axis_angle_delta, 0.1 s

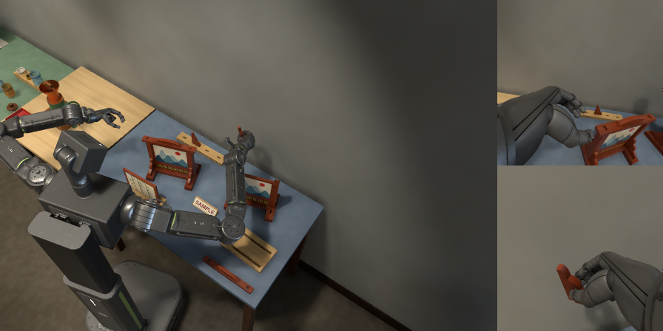R 626 -370 1128, 66 53 -53, 70 -69 18, 7, tips 13 28 104, 20 47 105, 6 48 105, -9 35 47, -18 35 43. L 483 150 1141, 4 -77 -64, -99 -9 4, 29, tips 13 -19 104, 20 -60 105, 5 -60 105, -8 -34 55, -18 -33 50. Base. Camera -502 -740 2523, 57 17 -81, 33 -94 4

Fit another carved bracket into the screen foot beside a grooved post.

right position: -0.8 -7.0 0.2; rotation: -0.20 -0.37 -0.91 8.3; gripper: 0.0; thumb: 0.2 1.8 -0.7; index: -0.2 -0.9 -0.4; middle: -0.1 -0.9 -0.5; ring: 0.0 0.0 0.0; little: 0.0 0.0 0.0
left position: 0.0 0.0 0.0; rotation: 0.84 -0.45 0.30 0.1; gripper: 2.9; thumb: 0.0 0.0 0.0; ring: 0.0 0.0 -0.1; little: 0.0 0.0 0.0
base: 0.0 0.0 0.0
